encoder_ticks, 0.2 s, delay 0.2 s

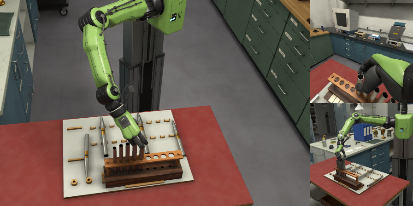R joints -43 112 76 23 143, 530 -512 1161, 15 43 -89, 95 -32 0, 27, tips 15 26 124, 24 68 126, 6 68 125, -10 40 66. Torso joints 869. Base. Camera 1192 -1070 2167, -54 49 -68, 63 77 6
1562,3320,2917,2305,3680,27,15,26,124,24,68,126,6,68,125,-10,40,66,869,0,0,2048

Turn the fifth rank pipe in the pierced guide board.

1561,3321,2917,2306,3681,16,15,31,124,24,61,126,6,64,125,-10,40,66,869,0,0,2048
